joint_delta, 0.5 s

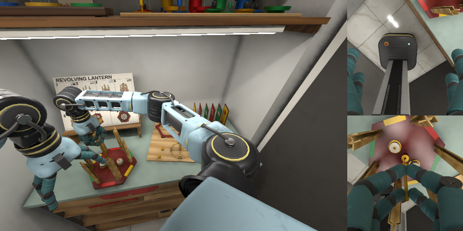R joints 81 33 -75 70 -101 97 -51, 580 -215 1013, 0 -1 -100, -7 -100 1, 0, tips 19 -5 131, 19 8 130, -19 11 131, -19 -8 131. L joints 100 2 -82 84 -81 99 -6, 404 -80 1114, 0 0 -100, 0 -100 0, 112, tips 19 66 131, 19 -66 131, -19 -66 131, -19 66 131. Torso joints 747. Base. Head -60 39. Camera 98 -76 1458, 39 -67 -63, -86 -50 0

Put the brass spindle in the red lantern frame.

R499494494496492499502500t500502499i500497499m500496498r500504498 E501500
